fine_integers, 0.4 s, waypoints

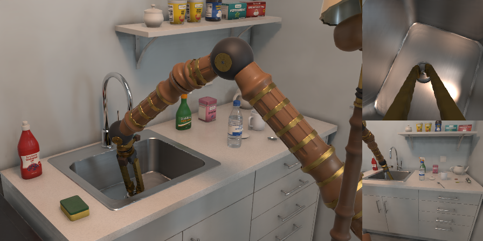R 580 802 42, 33 -9 -94, -27 -96 0, 19. Camera -914 540 924, 93 4 -35, 5 -100 1
57962,80235,4179,30218,-4084,5334,1856

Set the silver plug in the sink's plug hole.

57940,80244,3011,30223,-4075,5336,48
